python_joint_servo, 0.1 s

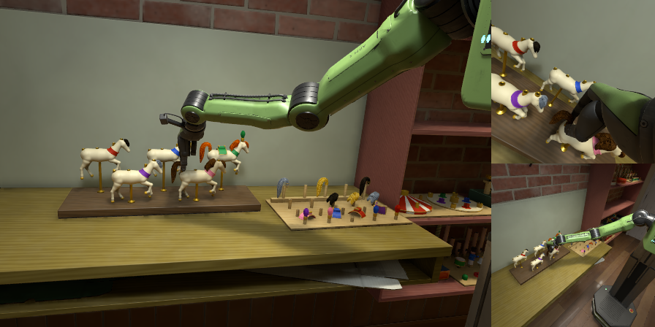R joints 27 44 54 -71 70, 488 -655 138, 3 -8 -100, 6 -99 8, 3, tips 17 33 124, 16 58 126, 6 45 63, -11 43 55. Torso joints 811. Base. Camera 504 367 412, -19 -95 -25, -98 18 7
arm.servo_j([0.477, 0.763, 0.939, -1.231, 1.216])
arm.gripper.move(0.003)
arm.move_thumb(0.017, 0.033, 0.124)
arm.move_index(0.016, 0.058, 0.126)
arm.move_middle(0.006, 0.045, 0.063)
arm.move_ring(-0.011, 0.043, 0.055)
torso.move(0.811)
base.move(0.000, 0.000, 0.000)

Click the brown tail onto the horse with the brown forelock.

arm.servo_j([0.475, 0.762, 0.940, -1.232, 1.216])
arm.gripper.move(0.008)
arm.move_thumb(0.017, 0.029, 0.124)
arm.move_index(0.016, 0.062, 0.126)
base.move(0.000, 0.000, -0.001)
